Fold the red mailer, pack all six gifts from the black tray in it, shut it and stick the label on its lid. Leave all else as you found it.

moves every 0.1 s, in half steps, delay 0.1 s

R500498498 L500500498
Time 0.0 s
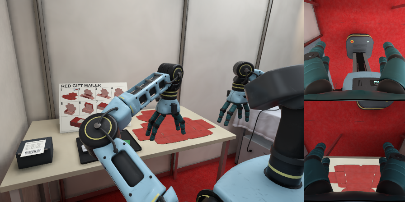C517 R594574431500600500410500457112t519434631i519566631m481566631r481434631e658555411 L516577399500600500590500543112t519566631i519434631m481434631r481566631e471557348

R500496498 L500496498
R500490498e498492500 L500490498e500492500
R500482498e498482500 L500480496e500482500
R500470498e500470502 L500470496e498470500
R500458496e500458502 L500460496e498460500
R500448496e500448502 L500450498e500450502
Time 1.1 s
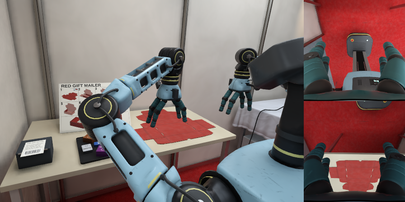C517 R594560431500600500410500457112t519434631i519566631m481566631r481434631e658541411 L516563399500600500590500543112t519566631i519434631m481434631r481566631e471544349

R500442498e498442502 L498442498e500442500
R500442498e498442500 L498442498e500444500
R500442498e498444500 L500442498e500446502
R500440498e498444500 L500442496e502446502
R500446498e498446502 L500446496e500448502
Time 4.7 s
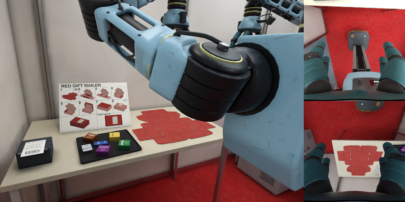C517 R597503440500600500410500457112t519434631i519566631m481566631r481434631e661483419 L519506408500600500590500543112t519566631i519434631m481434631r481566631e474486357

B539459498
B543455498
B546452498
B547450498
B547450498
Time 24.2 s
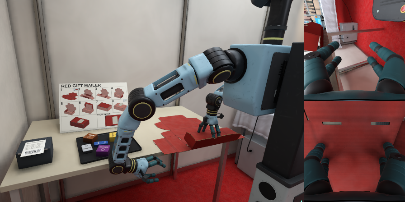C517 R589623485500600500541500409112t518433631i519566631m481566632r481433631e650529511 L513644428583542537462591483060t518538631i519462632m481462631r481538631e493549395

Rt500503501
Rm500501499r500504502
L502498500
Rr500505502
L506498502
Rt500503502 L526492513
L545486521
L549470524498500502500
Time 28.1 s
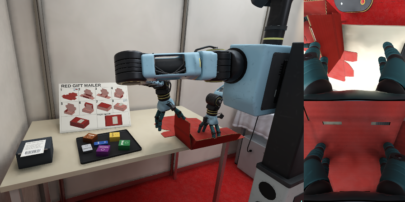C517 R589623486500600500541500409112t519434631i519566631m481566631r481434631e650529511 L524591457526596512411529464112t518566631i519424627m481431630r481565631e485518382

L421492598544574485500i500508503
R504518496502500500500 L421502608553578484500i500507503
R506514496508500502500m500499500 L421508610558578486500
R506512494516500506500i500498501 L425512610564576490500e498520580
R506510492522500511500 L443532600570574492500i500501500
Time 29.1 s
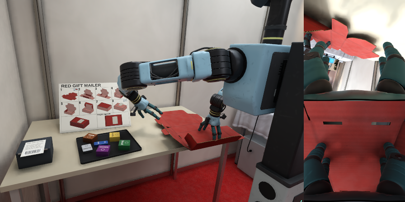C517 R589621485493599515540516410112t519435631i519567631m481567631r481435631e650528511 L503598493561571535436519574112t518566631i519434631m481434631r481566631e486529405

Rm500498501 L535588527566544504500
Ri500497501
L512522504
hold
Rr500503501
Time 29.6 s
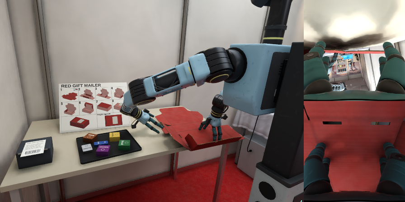C517 R590621484491598519540521411112t519434631i519566631m481566631r481435631e649529511 L509613498571556542460484590112t518566631i519434631m481434631r481566631e493543413

Rt499502500
L508500502
Rr500502502 L532502513502502496500
L559502526504502490500
Rt500502501 L581502537506502488500
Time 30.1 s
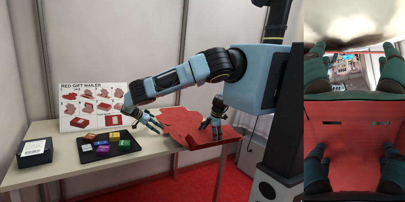C517 R590621484491598519540521411112t518434631i519566631m481566631r481435631e649529511 L510614499571556542460483590112t518566631i519434631m481434631r481566631e493544414

L587502539504502490500
Rr500502501 L579500534500500500500
Ri500498502 L565496526494498512500
Rr500502500 L547490517487494530500
L534486511483492541500i500501500
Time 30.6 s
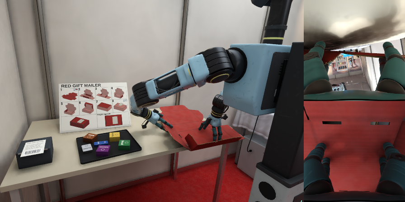C517 R590621484491598519540521411112t518434631i519566631m481566631r481434632e649529511 L525614506574553542460483590112t518566631i519433631m481434631r481566631e496546417

Ri500499501 L526484507478492549500
Rm500500501r500502500 L522484505476490553500e481416537
Rt500501500 L522486505476490555500e490408550
L518488505476490555500
Ri500497500m500499500 L516488502476492555500
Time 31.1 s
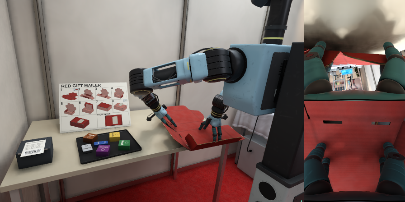C517 R590621484492598520540521411112t519435631i519567632m481566631r481435631e649529511 L529612507551578537459483590112t518567631i519435631m481434631r481566631e491533421

Rr500501500 L514490502474492557500i500499500
Rt500499500 L514490504474492557500
L512492504474490557500t501498500
Rr500501500 L510492506476490555500
R502514504504500502500 L508496506476492549500
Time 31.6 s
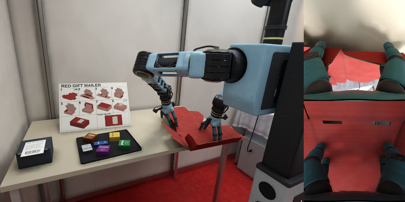C517 R590621484491598519540521411112t519434631i519566631m481566631r481435631e649529511 L531611508517595525460484590112t519567631i519434631m481434631r481566631e496519434

R502518504498500498500r500500501 L504502506479496531500
R502520506490500496500m500499500 L498510508482498513500
R500522506482500491500 L494516508482500497500t499500500
R500524508480498491500r500501501e498500500 L494520508484500490500t499501500
R500524508478500489500 L494520508484500488500
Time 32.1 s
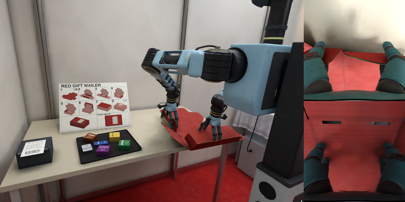C517 R590622484494599513540515409112t519434631i519566631m481566631r481434631e650529511 L531612508498599512459489591112t519565631i519434631m481434631r481566631e503517444

R500524506480500491500i500498502m500499501 L494520506486502488500
R502522504486500494500m500499501 L496514504490502490500
Ri500497502
L500502500498500498500
Lt500501501
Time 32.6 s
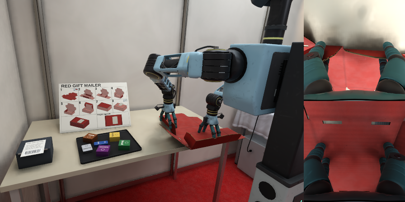C517 R589623485500600500540500409112t519434631i519566631m481566631r481434631e650528511 L530616509507600503459500591112t519566631i519434631m481434631r481566631e505522445

Rt499500501
L502500500
Ri500497501 L504498500
L514484504500502500500t500498500
Rt500501500 L524470511502506498500
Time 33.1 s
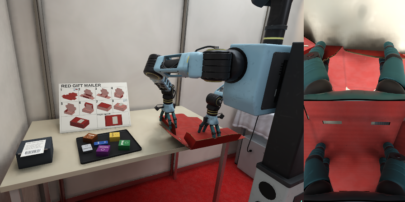C517 R589623485500600500540500409112t518434632i519566631m481566631r481434631e649528511 L530616509507600503459500591112t519568631i519434631m481434631r481566631e505522445

Rr500502500 L537464517
L545468521t499500499
Rt500501500m500499501 L551484524500502498500
L555498524
Rt499501500 L557514524500502500500
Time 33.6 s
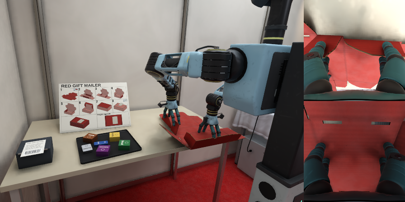C517 R589623485500600500540500408112t519434631i519566631m481566631r481434631e649528511 L536610512508600503462500592112t519564631i519434631m481434631r481566631e507520447

L555524522500502504500t499502500
Rt499501500 L551534520498502506500t499501500
L544542515498500510500
Ri500496501 L536548513496500512500
L528548509496500512500
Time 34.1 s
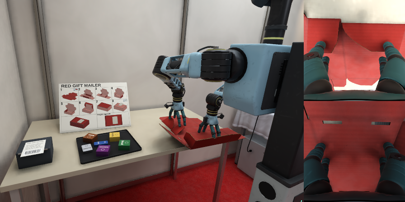C517 R589623485500600500540500408112t518434631i519566631m481566631r481434631e650528511 L546615517505600502462500593112t519566631i519434631m481434631r481566631e516524453

L520536507
hold
Rm500499500r500502501
Li500501500
Rr500502502
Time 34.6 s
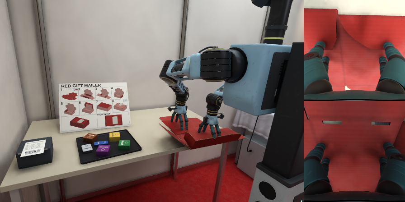C517 R589623485500600500540500408112t518434631i519566631m481566631r481434630e650528511 L550621518500600500462500593112t518567631i519433631m481434631r481566631e524528457

hold
Rt500502501
Lt500499500
hold
Lt500498501
Rr500503501 L500500498i500502501
L498478498
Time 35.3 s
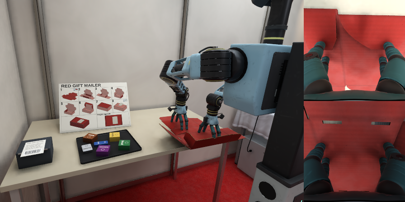C517 R589623485499600500540500408112t519434631i519566631m481566631r481433631e650528511 L550621518500600500462500593112t519567631i519433631m481434631r481566631e524529457

Rt499502501 L494452498
Ri500496502 L492430496e472446495
L486418494
L471414483i500499500
Rt500502501r500503500 L459414467
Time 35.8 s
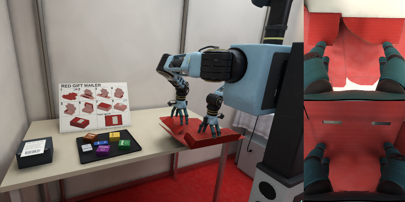C517 R589623485499600500540500408112t518434631i519566631m481566631r481434631e650528511 L548610517500600501462499593112t519565631i519435631m481434631r481566631e520522456

Ri500496502 L470432439t500501500
L493454410
Rm500498501 L519474389
L538486375
Ri500495502 L552498370
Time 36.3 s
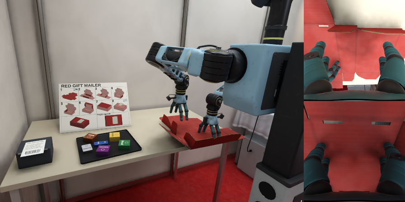C517 R589623485500600500540500408112t519434631i519567631m481566631r481434630e650528511 L546599503500600501462499593112t518566631i519434631m481434631r481566631e508510448

L562508370
Rr500502502 L572520382
L575534398e517504517
Rr500503502 L567556420e525522527
L554578442
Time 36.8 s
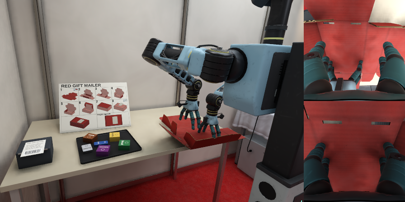C517 R589623485500600500540500408112t519434631i519566631m481566631r481433631e649528511 L559602480500600501462499592112t518566631i519434631m481434631r481566631e504507444

L533598463498500500500
R504512502t499502501 L519608481e523578521
R514488506 L506596490e512580506
R530462513 L502576496e504566498
R559456530504500500500 L500546498
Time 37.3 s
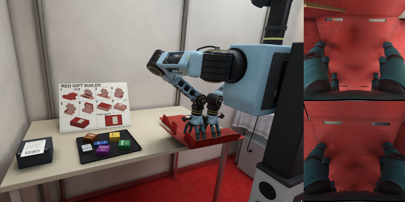C517 R590622486500600500540500408112t518435632i519565632m481566631r481435632e650528511 L564621474500600500462500593112t518566632i519434631m481434631r481566631e509518449

R587462543506502502500t501500500i500501500m500501500r500500499
R608478553508502502500t501499499i500503498r500498499 Lt500499500
R616488560506502502500 Li500501500
R618492558506502502500i500502499e643492474
R620494552506504502500t500499500e649508457 Lm500501501
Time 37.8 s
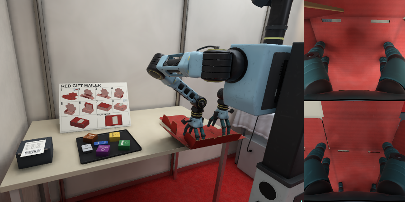C517 R608616495498600504539504408112t519435631i519565631m481566631r481435631e668521512 L564623474500600500462500593112t519567631i519433631m481433630r481567631e509522449

R625498538e650510443
R627502520e644510428 Li500502501
R616508488500500498500 Lt500498501r500498501
R597512457496500496500
R566514426494500496500e560518450
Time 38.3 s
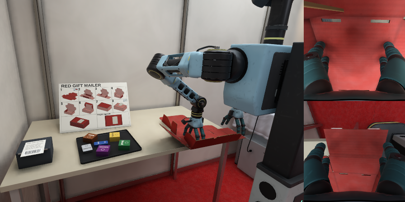C517 R632616500497600506538507408112t519434631i519566631m481566631r481434631e698522501 L564623474500600500462500593112t519567631i519433631m481433631r481567631e509522448

R533514407492500496500 Lm500502501r500497501
R483508409 Lt499497501i500502501
R442504424498500498500
R439500452
R459500473 Li500503502r500497501
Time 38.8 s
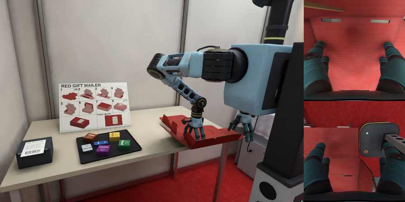C517 R634618484499600503538503408112t519434631i519566631m481566631r481434631e701527498 L564623474500600500462500592112t519566631i519433631m481433631r481567631e509522448

hold
hold
Lm500503502
R500500500 Li500504502
R498498502502500502500 Li500504501m500504501
R483490517516500506500 Lm500504501
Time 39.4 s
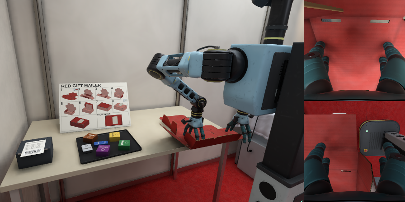C517 R630618482499600503538503408112t519434631i519566631m481566631r481434631e696530501 L564623474500600500462500592112t518566631i519433631m481433631r481566631e509522448

R469480533528502511500 Li500504501
R462470551528502511500 Lt500497501i500505501
R460466565522500509500e486486512
R458470571514500506500e484480515 Lr500496502
R452476569512500504500e469484521
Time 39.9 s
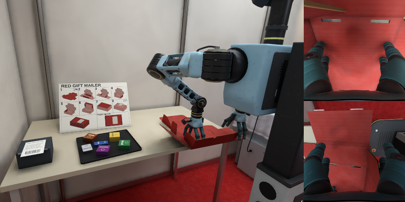C517 R625614489494599516537517409112t519434631i519566631m481567631r481434631e695529502 L564623474500600500462500592112t519567631i519434630m481433631r481567630e509522448

R438484558510500504500m500499500 Li500504502
R427490542510500504500 Lm500504502
R419496519510500504500 Lt499496502i500505503
R416498495508502504500m500498500
R421502472 Lm500505502r500495502
